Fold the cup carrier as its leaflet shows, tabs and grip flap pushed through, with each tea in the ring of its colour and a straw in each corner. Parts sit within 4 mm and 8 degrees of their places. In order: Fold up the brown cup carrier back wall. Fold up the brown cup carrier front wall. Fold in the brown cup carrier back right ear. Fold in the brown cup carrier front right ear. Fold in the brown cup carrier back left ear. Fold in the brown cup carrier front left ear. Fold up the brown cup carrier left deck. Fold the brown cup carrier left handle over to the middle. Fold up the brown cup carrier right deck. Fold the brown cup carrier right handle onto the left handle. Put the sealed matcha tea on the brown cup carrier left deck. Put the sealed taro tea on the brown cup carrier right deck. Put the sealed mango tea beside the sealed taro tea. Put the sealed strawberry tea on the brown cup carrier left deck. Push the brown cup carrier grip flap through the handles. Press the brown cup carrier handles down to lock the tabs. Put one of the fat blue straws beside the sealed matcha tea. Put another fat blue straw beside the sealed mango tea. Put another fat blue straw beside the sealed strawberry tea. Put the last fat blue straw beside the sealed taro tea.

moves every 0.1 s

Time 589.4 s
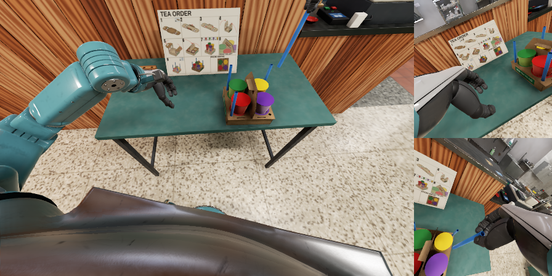C559 R568534373493600498545505589005t515535625i524556626m506555625e579517290 L468585339534594502506500400042t515482624i524425625m506425625e390570290

hold
hold
hold
hold
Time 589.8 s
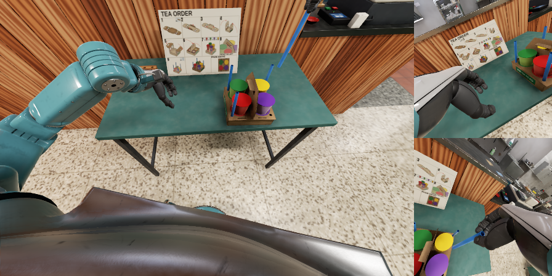C560 R568534373493600498545505589005t515535625i524556626m506555625e579517289 L468585339534594502506500400042t515482624i524425625m506425625e390570289

hold
R514507496500498501500
R529514492501495503500
R540522488501492505500
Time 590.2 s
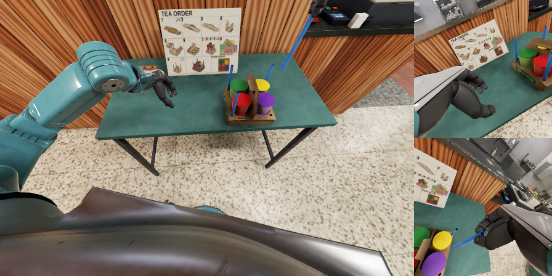C560 R574537372492600498542505591005t515535625i524556626m506555625e586521288 L468585339534594502506500400042t515482624i524425625m506425625e390570289

R541527486501490506500
R538533483501488507500
R533537482502486508500
R525540481502485509500
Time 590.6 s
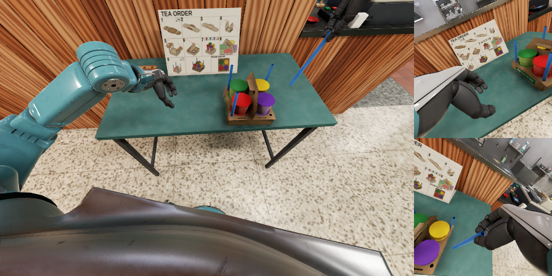C560 R590551365482598498525506597005t515535625i524556626m506555625e604534278 L468585339534594502506500400042t515482624i524425625m506425625e390570289

R516542480502485509500
R507542480502484509500e522529475
R502542481502484509500e517527476
R500539483502486509500
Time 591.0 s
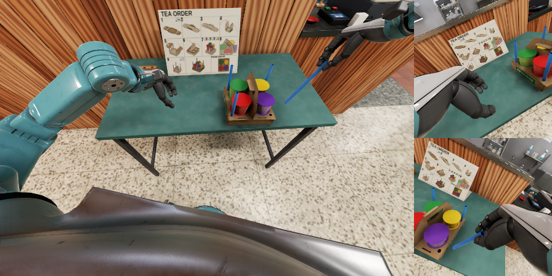C560 R593568356471595496501505600005t515535625i524556626m506555625e614548267 L468585339534594502506500400042t515482624i524425625m506425625e390570289

R500534485501488508500
R500520491500493505500
R500507497500497502500
hold
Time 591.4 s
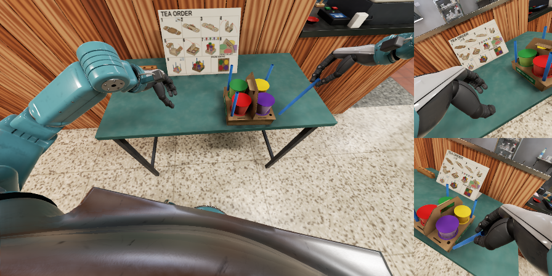C560 R593577352464593493489503599005t515535625i524556626m506555625e616554263 L468585339534594502506500400042t515482624i524425625m506425625e390570289

hold
hold
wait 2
R499500501
hold
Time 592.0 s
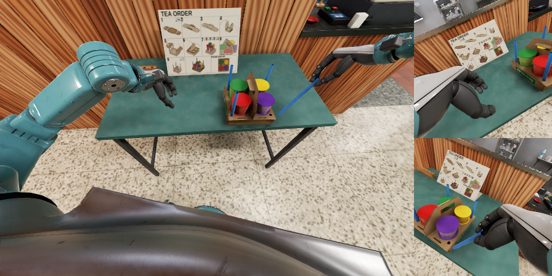C560 R593577352464593493489503599005t515535625i524556626m506555625e616553263 L468585339534594502506500400042t515482624i524425625m506425625e390570289

hold
hold
R495502503499500502500
R491503505498500503500
R489504506497499504500
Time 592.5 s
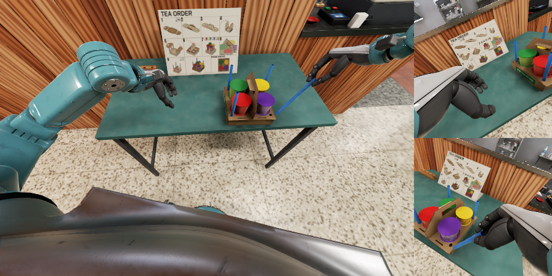C560 R590578354461592491488505599005t515535625i524556626m506555625e615554265 L468585339534594502506500400042t515482624i524425625m506425625e390570289

R489504506497499504500
R492505505498500503500
R494505504499500502500
R497504502
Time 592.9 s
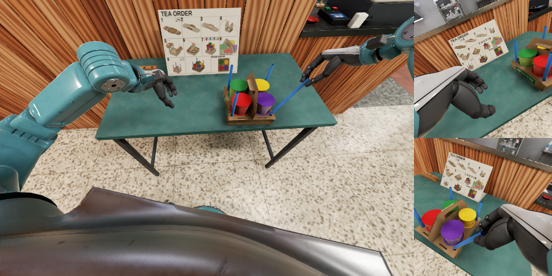C560 R587580356457590488487507599005t515535625i524556626m506555625e612554268 L468585339534594502506500400042t515482624i524425625m506425625e390570289

hold
hold
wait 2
R501500500
R502501499499500501500
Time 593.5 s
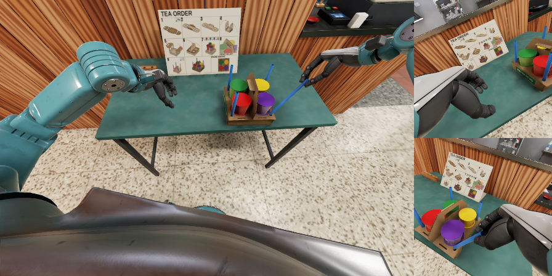C560 R587580356457590488487507599005t515535625i524556626m506555625e612555268 L468585339534594502506500400042t515482624i524425625m506425625e390570289

R502502500
R502503501
R502502501
R502502500500500499500
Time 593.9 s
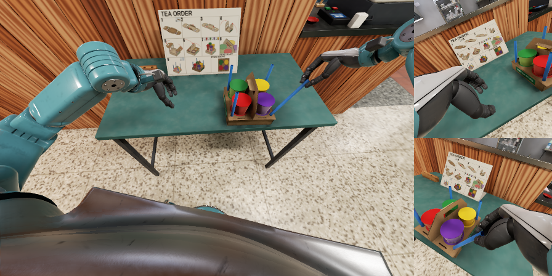C560 R588581356457589488487508599005t515535625i524556626m506555625e611555269 L468585339534594502506500400042t515482624i524425625m506425625e390570289

R498500499501500497500
R494497498502500495500
R488495496503500491500
R483494495504500488500
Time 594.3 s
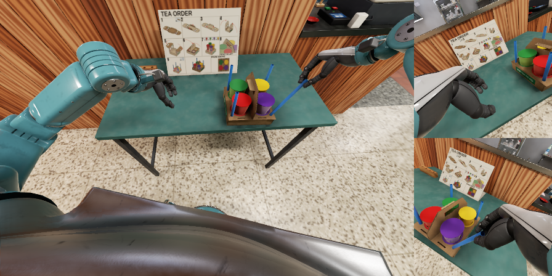C560 R585580355466594491488506599005t515535625i524556626m506555625e612555267 L468585339534594502506500400042t515482624i524425625m506425625e390570289

R479494494504500486500
R478496494504500486500
R477498493504500486500
R477499493504500487500
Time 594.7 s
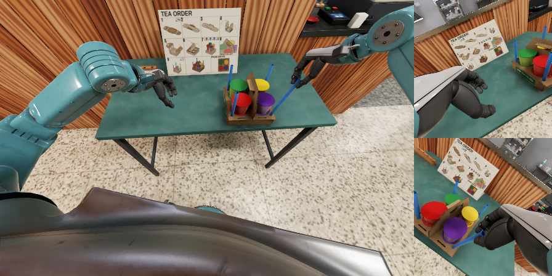C560 R576579352487599497489502599005t515535625i524556626m506555625e613554266 L468585339534594502506500400042t515482624i524425625m506425625e390570289

R478500494503499488500e498496504
R481502495502499490500
R489504497502500494500
R496505499
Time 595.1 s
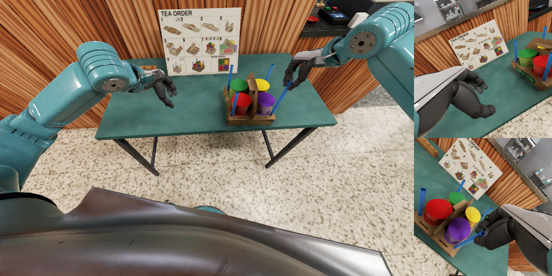C560 R570580350498600500489500599005t515535625i524556626m506555625e612553268 L468585339534594502506500400042t515482624i524425625m506425625e390570289

R500504499
hold
hold
hold
R500507500
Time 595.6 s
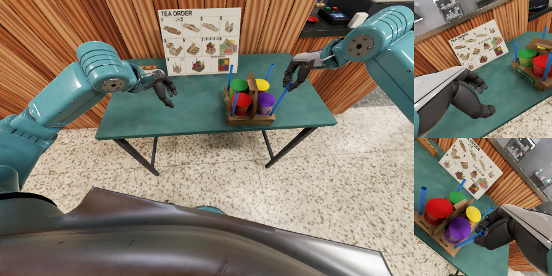C560 R570581350499600500489499599005t515535625i524556626m506555625e612554268 L468585339534594502506500400042t515482624i524425625m506425625e390570289

R499513500
R499516500
R500515500
R500514500
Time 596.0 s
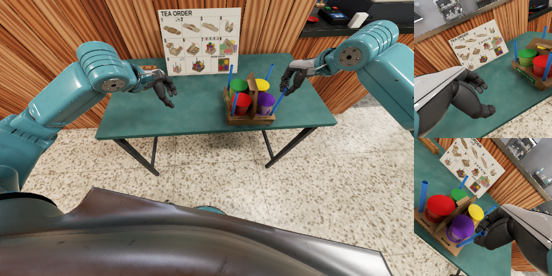C560 R570586350498600500489500599005t515535625i524556626m506555625e612556267 L468585339534594502506500400042t515482624i524425625m506425625e390570289

R500511500
hold
R500502500
hold
hold
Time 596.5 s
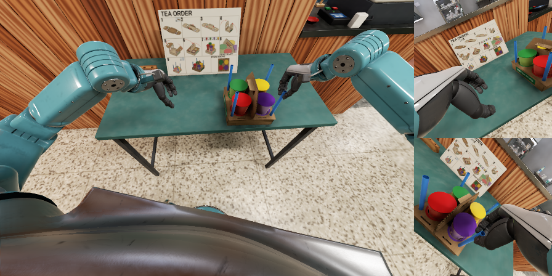C560 R570590350498600500489500599005t515535625i524556626m506555625e612558266 L468585339534594502506500400042t515482624i524425625m506425625e390570289

Rt500501500
Ri500499500
Rt500499500i500501500m500501500
Rt500499500i500502500m500502500
Rt500498500i500503500m500503500
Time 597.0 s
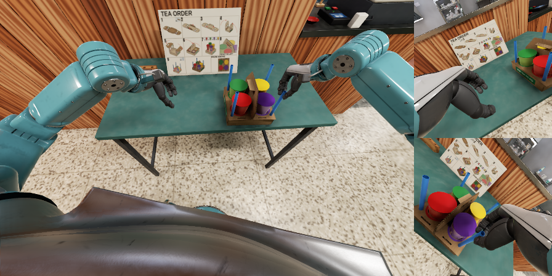C560 R570590350498600500489500599008t515534625i524557626m506556625e612558266 L468585339534594502506500400042t515482624i524425625m506425625e390570289

Rt500497500i500503500m500503500
Rt500494500i500507500m500506500
Rt500490500i500511500m500511501
Rt500486500i500515500m500516501
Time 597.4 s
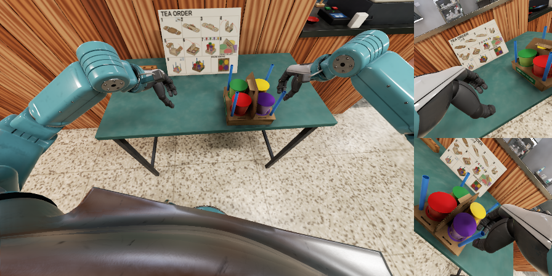C560 R570590350498600500489500599025t515526625i524566626m506565625e612558266 L468585339534594502506500400042t515482624i524425625m506425625e390570289

Rt500490500
hold
hold
hold
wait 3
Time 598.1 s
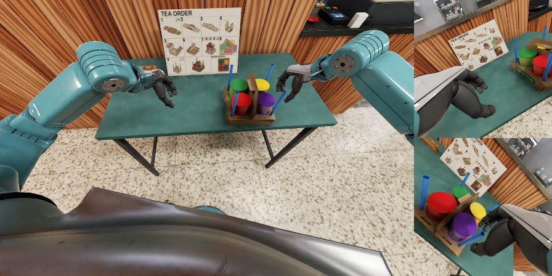C560 R570590350498600500489500599042t515518625i524575626m506575626e612558266 L468585339534594502506500400042t515482624i524425625m506425625e390570289

hold
R500500501
hold
R499500502
R500497502
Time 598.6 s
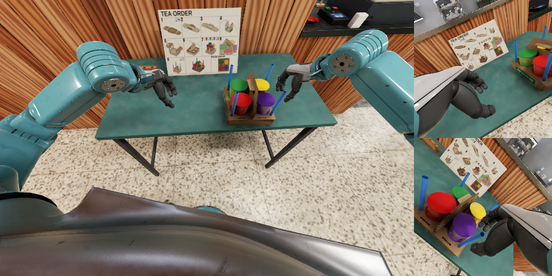C560 R570590351498600500489500599042t515518625i524575626m506575626e612558267 L468585339534594502506500400042t515482624i524425625m506425625e390570289

R500486501
R501475497
R506473483
R512477467
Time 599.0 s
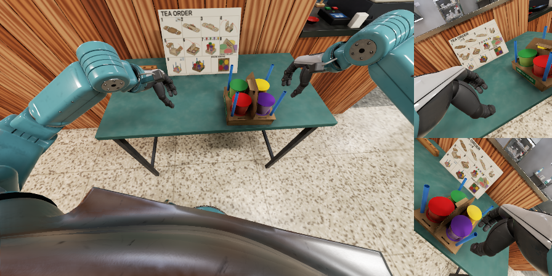C560 R572580346499600501489499599042t515518625i524575626m506575626e614555266 L468585339534594502506500400042t515482624i524425625m506425625e390570289

R516480456
R517484452e526488463
R516489455e523488462
R513492462499500500500e518491466
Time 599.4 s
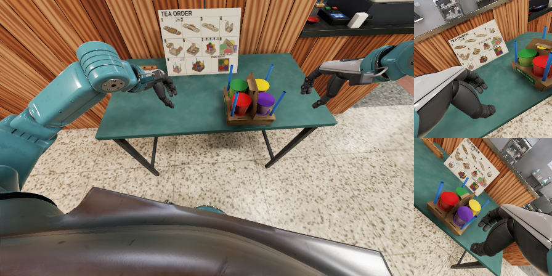C560 R578574328499600501489499599042t515518625i524575626m506575626e624551251 L468585339534594502506500400042t515482624i524425625m506425625e390570289

R508497478e510494480
R503500492
hold
hold
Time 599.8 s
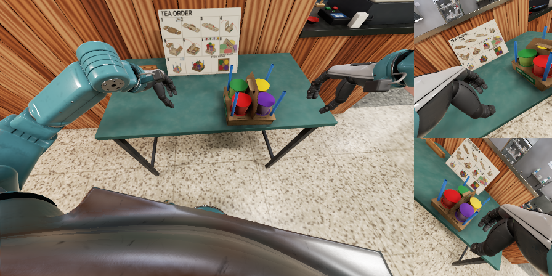C560 R580573323499600500489500599042t515518625i524575626m506575626e627549245 L468585339534594502506500400042t515482624i524425625m506425625e390570289

hold
hold
hold
hold
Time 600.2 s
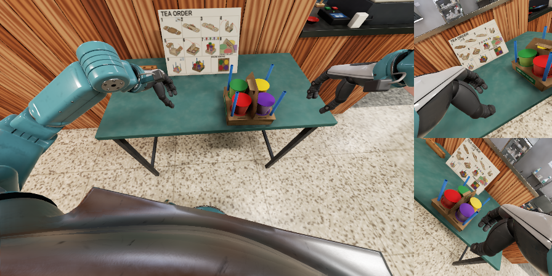C560 R579573324499600500489500599042t515518625i524575626m506575626e627549246 L468585339534594502506500400042t515482624i524425625m506425625e390570289

hold
hold
hold
hold
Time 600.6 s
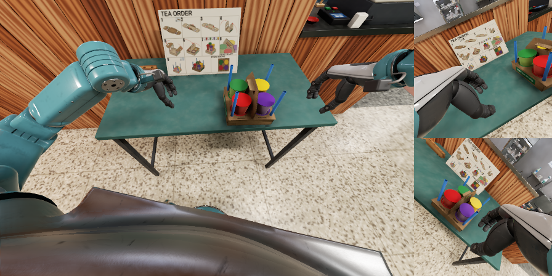C560 R579573324499600500489500599042t515518625i524575626m506575626e627549246 L468585339534594502506500400042t515482624i524425625m506425625e390570289

done
